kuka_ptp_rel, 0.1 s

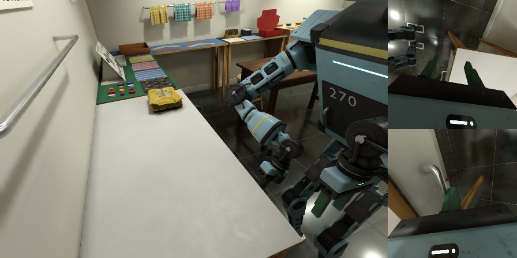R joints 77 23 -114 115 9 -87 21, 352 -70 687, 55 0 -84, -84 -1 -55, 0. L joints 95 48 -81 139 69 -96 -1, 351 174 903, 13 1 -99, 99 0 13, 61. Torso joints 428. Base. Camera 730 352 1349, -24 -79 -56, -95 32 -5

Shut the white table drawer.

R: PTP_REL {A1 -0.04, A2 0.00, A3 -0.03, A4 0.13, A5 -0.11, A6 -0.15, A7 0.05}
R: GRIP(0.1)
L: PTP_REL {A1 0.01, A2 0.02, A3 0.00, A4 0.21, A5 -0.02, A6 -0.07, A7 0.18}
